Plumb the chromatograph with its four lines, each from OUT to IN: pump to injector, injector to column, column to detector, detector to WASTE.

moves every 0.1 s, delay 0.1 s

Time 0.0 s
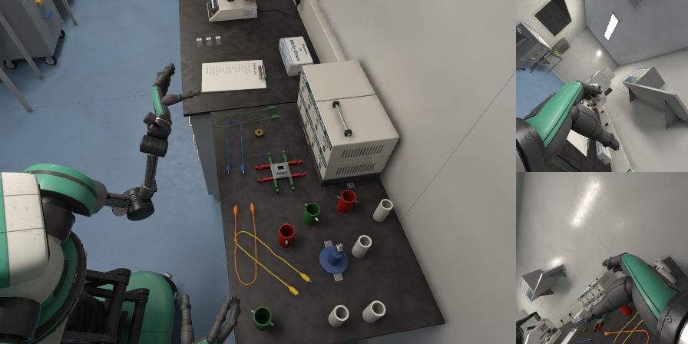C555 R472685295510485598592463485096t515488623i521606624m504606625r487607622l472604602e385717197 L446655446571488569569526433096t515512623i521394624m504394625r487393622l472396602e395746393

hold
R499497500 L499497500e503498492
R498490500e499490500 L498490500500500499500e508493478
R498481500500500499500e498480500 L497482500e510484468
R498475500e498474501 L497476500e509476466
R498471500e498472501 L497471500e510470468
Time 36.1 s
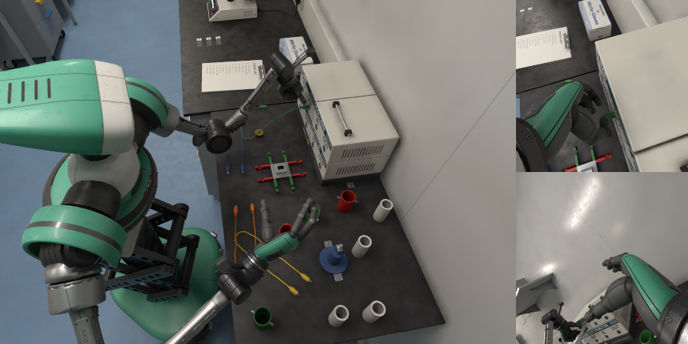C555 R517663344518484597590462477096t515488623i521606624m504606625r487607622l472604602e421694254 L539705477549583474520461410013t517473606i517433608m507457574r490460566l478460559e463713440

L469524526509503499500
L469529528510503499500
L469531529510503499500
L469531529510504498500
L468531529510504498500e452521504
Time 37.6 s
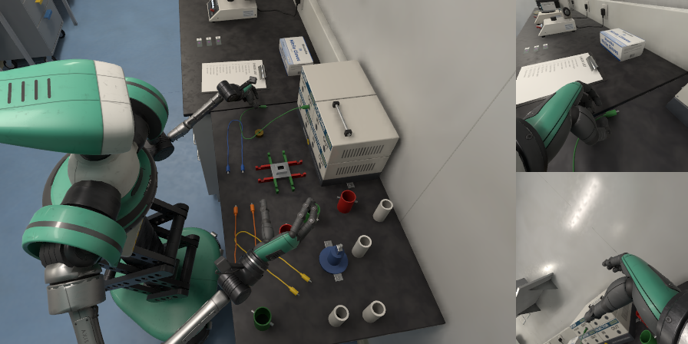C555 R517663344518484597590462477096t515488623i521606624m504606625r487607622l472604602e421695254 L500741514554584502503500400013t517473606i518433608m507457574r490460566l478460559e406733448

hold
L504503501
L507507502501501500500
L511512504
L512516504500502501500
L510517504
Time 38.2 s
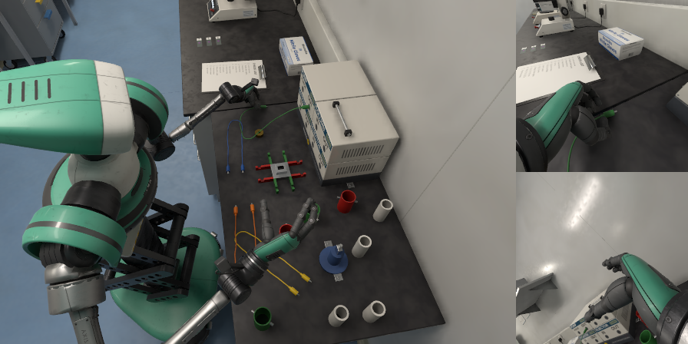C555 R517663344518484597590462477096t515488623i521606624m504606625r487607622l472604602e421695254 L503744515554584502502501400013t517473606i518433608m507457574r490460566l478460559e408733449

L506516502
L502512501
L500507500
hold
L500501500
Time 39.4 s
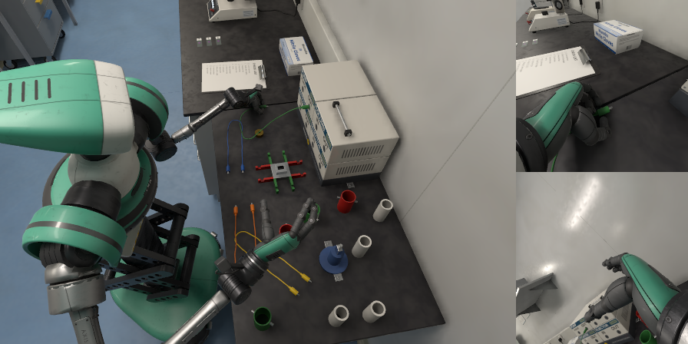C555 R517663344518484597590462477096t515488623i521606624m504606625r487607622l472604602e421695254 L506751516553584501501500400013t517473606i518433608m507457574r490460566l478460559e409733448

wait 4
L500501500
hold
hold
L500502500
Lt500495501i500505500
hold
Lt500496500i500505500
Li501505500
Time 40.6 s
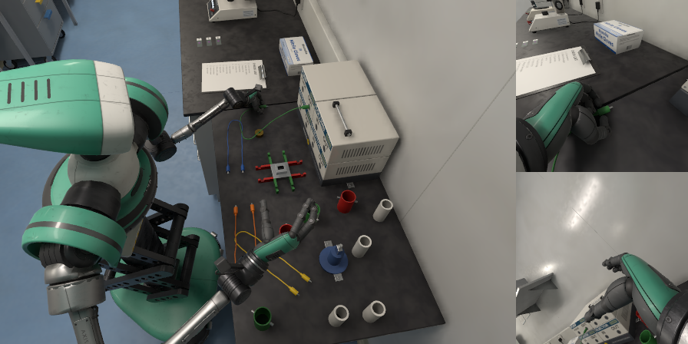C555 R517663344518484597590462477096t515488623i521606624m504606625r487607622l472604602e421695254 L506751516554584501501500400009t518470607i518436608m507457574r490460566l478460559e409733448

L500501501t500498500i501505500
Li501505500
Lt499497500
L500501500t500495498i501506497
Lt501483491i503516490m500500497r500500497l501500498
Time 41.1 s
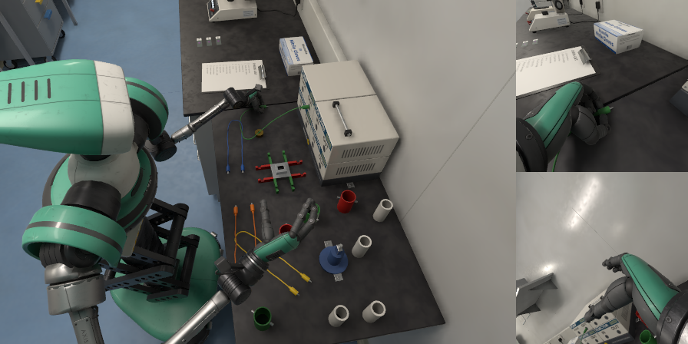C555 R517663344518484597590462477096t515488623i521606624m504606625r487607622l472604602e421695254 L506751516553584501501500400004t518468607i519442608m507457574r490460566l478460559e409733448

Lt503474482i505524481
Lt504473482i506524481m500500497r500500497l501500497
Li506525481m500500497r500500497
Lt504473481i506526479m500500497r500500497l501500498
Lm500500497r500500497l500500498
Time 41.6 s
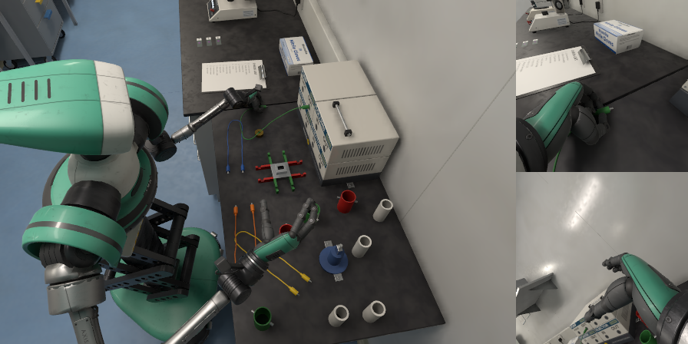C555 R517663344518484597590462477096t515488623i521606624m504606625r487607622l472604602e421695254 L506751516553584501501500400000t518465606i518443608m507457570r490460562l479460556e409733448

Lm500500497r500500497l500500498
L500500501
L500497501m500500497r500499497l500499498
L500490500
L500479499t504477484i506524482m500500497l500499498
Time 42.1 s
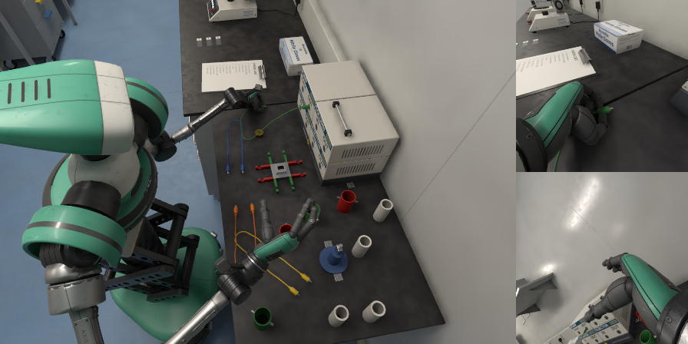C555 R517663344518484597590462477096t515488623i521606624m504606625r487607622l472604602e421695254 L506751516553585501501500400000t518464606i518442608m507457566r490460558l479460553e409733448

L501468498t503481487i505521485m500500497r500499498l500499498
L502458496499500500500t502485491i504517489r500499498
L502452494497499500500t501488493i503514491m500499499l500499498
L503448492496499501500m500498500r499499499l500499499e522492518
L504448489496499501500t502485491i504517489r499498500e525489520
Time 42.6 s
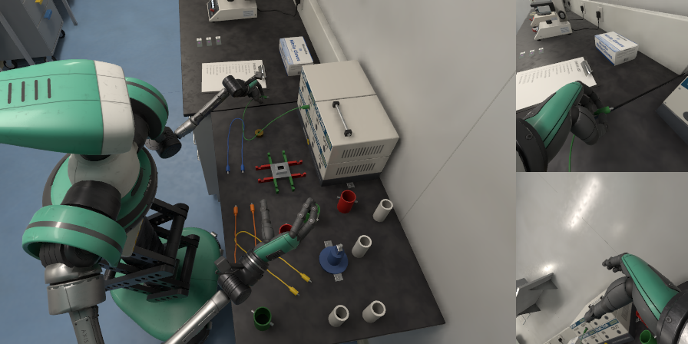C555 R517663344518484597590462477096t515488623i521606624m504606625r487607622l472604602e421695254 L506734514554584500502499400000t517465606i518443608m507456562r490458555l478458550e414732452

L506451485495499501500t503482489i504519487l500500501e528488518
L508458479495499501500t503479487i505521485
L511466472494499501500t504476484i506523482
L515476464494499500500t504474482i506525480
L518485457493498500500t504473480i506526478
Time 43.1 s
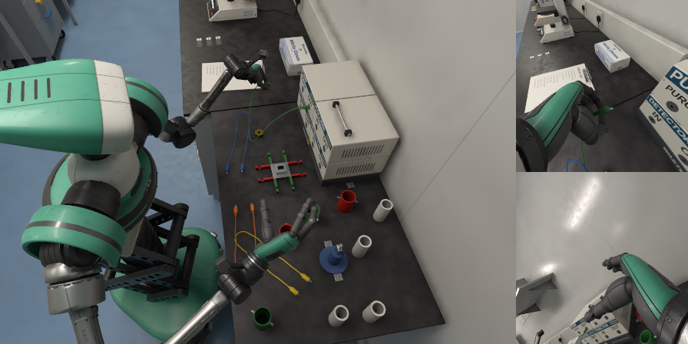C555 R517663344518484597590462477096t515488623i521606624m504606625r487607622l472604602e421694254 L510711504553585494505490401002t517465606i518443608m507455562r490456556l478458551e429726459

L520491452493498500500
L521495450493498501500
L521498451493499501500t504475482i506525480e529499470
L521501451492499500500e532501447
L521503450492498500500t503478485i505523483e528500440
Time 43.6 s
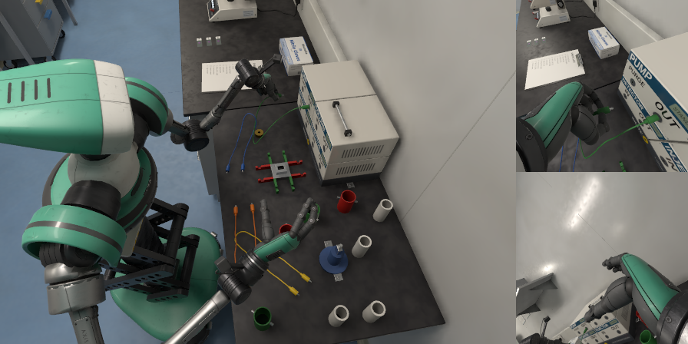C555 R517663344518484597590462477096t515488623i521606624m504606625r487607622l472604602e421694254 L520706480552584486509478403001t517465606i519442608m507455562r490456556l478458551e443725451

L521506450493498500500t503482489i504519487m500499498r500499498l500500499e519498449
L519512455494498500500t502486492i503516490e509499462
L516519461494499500500t502488493i503514491m500500499r500500499e500502471
L513529468493499500500m500501501l501500500e491506479
L510539476493498500500e482510493
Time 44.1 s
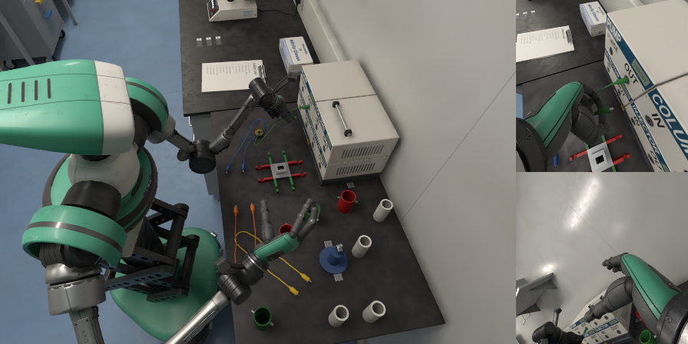C555 R517663344518484597590462477096t515488623i521606624m504606625r487607622l472604602e421695254 L530711455553582477512467406002t517465606i519443608m507454560r490456554l477458550e451725426

L508543482494498500500e479512499
L506541488496499499500t502486492i503515491m500500501r500500501l501500501e479511505
L504534491496499499500e482509510
L502524495497499500500t503484491i504516490e487505515
L500513497t503481489i504519487e493503513
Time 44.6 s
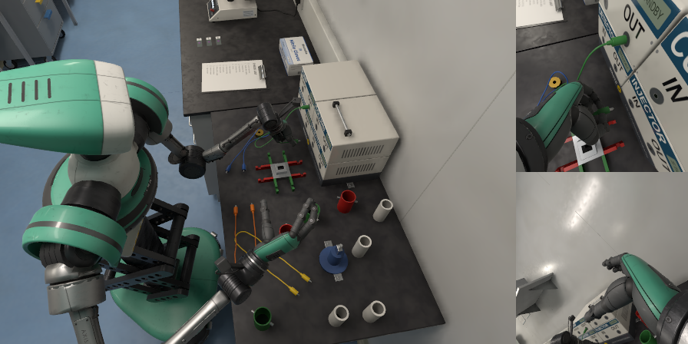C555 R517663344518484597590462477096t515488623i521606624m504606625r487607622l472604602e421695254 L534731446554579472514458410002t517465606i519443608m507455562r490456555l478458550e441730426

L500505499t502485492i503515491
Lt502487493i503514492
hold
hold
L499500500
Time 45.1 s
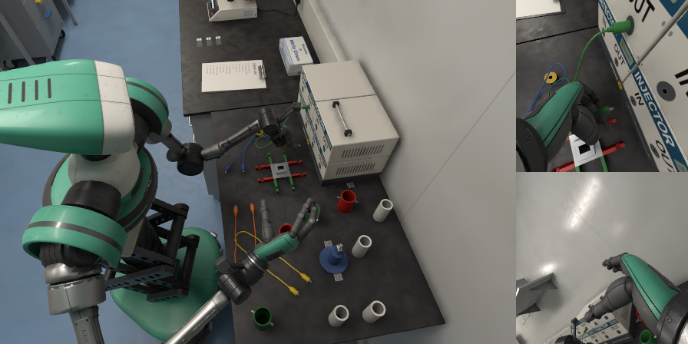C555 R517663344518484597590462477096t515488623i521606624m504606625r487607622l472604602e421695254 L534735445554579471515457411002t517465606i518443608m507455562r490456556l478458551e440730430

hold
hold
hold
hold
L508500501500498501500e508496507
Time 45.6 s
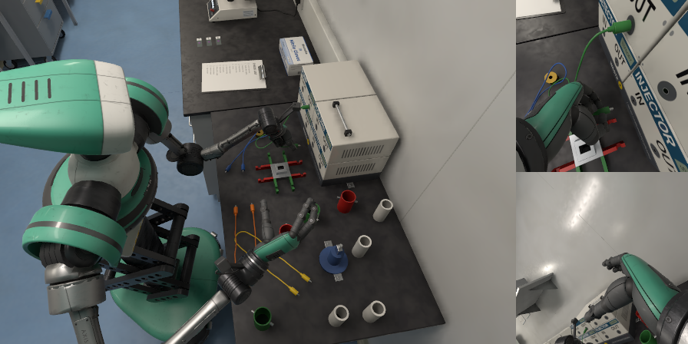C555 R517663344518484597590462477096t515488623i521606624m504606625r487607622l472604602e421695254 L534735445554579471514457411002t517465606i518443608m507455562r490456556l478458551e440731430

L516501501500496502500e516492513
L523502502500495503500e522487515
L525502503499494503500e524485514
L521501504499496502500t502486492i503515491e519487512
L514500503t503483490i504517489e512492509
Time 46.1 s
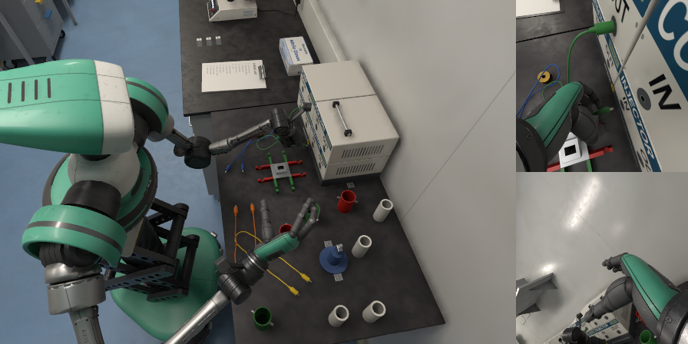C555 R517663344518484597590462477096t515488623i521606624m504606625r487607622l472604602e421694254 L543736445553581474522457412002t517465606i518443608m507455562r490456556l478458551e448726435

L508499501500500500500e506495508
L505499501t502487493i503514492e503496508
Lt502486492i503515491
Lt503483490i504517488
Lt503480488i504520486
